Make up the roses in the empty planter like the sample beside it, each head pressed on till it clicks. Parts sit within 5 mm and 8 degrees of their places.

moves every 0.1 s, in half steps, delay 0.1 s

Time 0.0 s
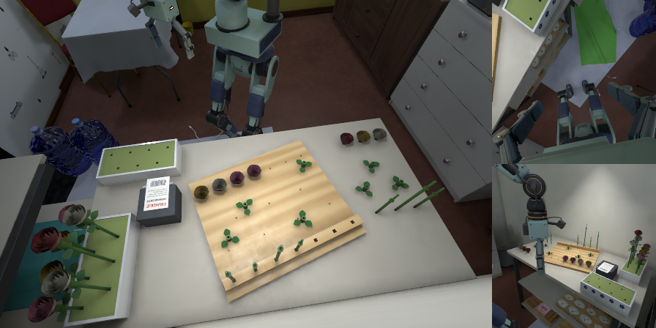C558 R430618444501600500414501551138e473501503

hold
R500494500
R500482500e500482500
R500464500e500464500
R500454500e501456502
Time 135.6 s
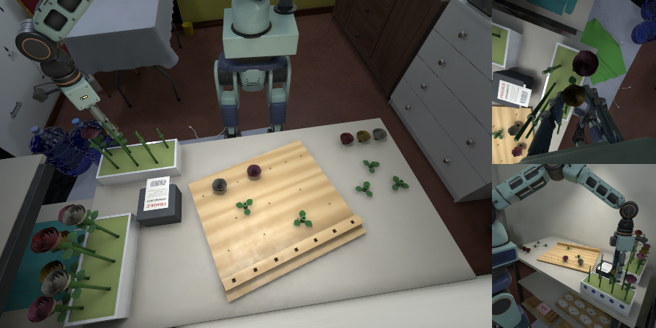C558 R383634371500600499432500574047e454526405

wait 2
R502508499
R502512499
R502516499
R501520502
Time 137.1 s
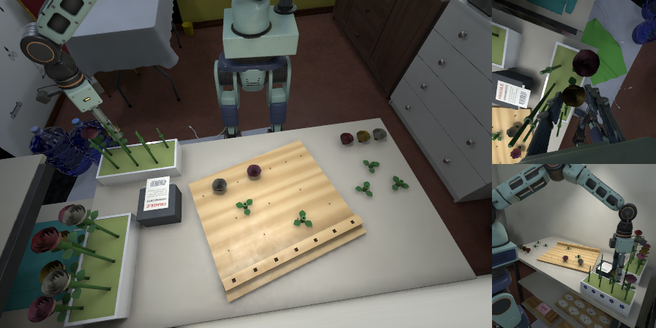C558 R383636371499600499432501574059e454526405

R500494500
R500474500
R500448500500500500470
R502420499e518472509
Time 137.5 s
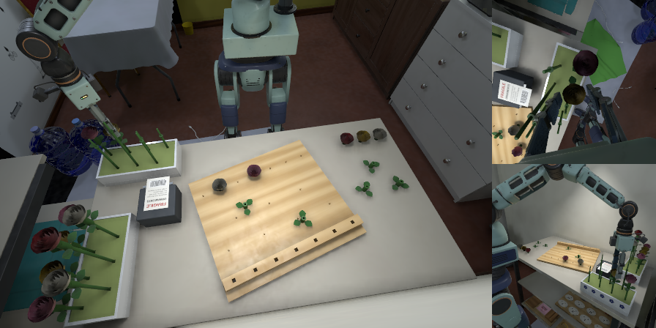C558 R383632371499600499432500574060e454525405

R506402498
R513392494
R522394490502502499500
R542408482
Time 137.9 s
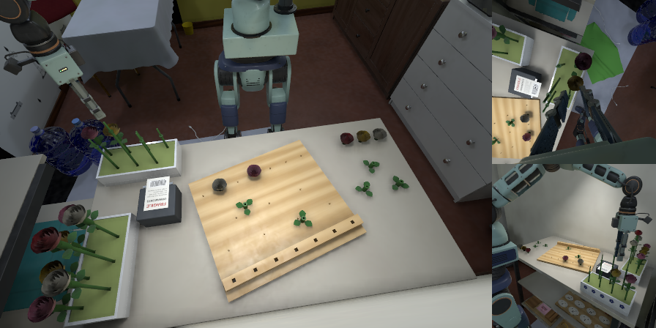C558 R386608370499600498433501574030e461515410

R563424473502502499500
R582458466
R595488462500504500500
R598512459
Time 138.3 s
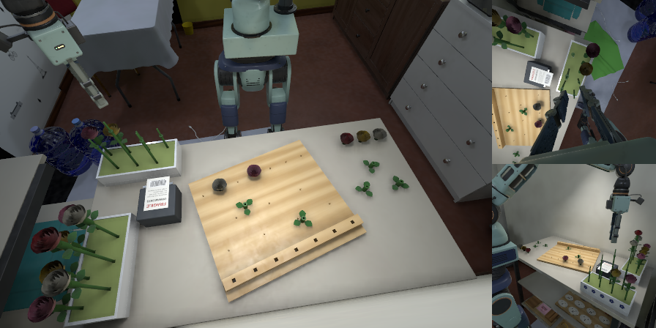C558 R403597363499600499434500575030e473507412

R598526459501502497500
R596536459501502497500
R594540460500504500500e551498487
R596540459e552500487
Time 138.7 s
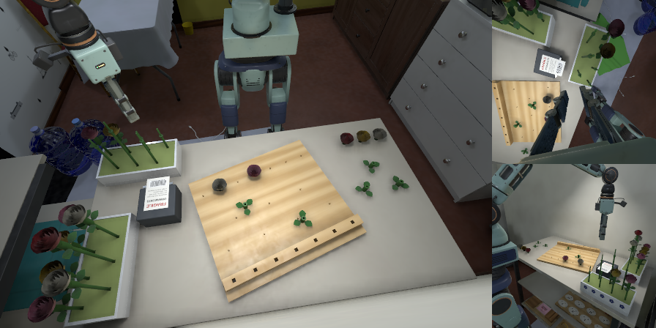C558 R421603355500600499436500577030e482506411

R594538460500502500500
R592540461499504498500
R593542463
R597542461499502498500
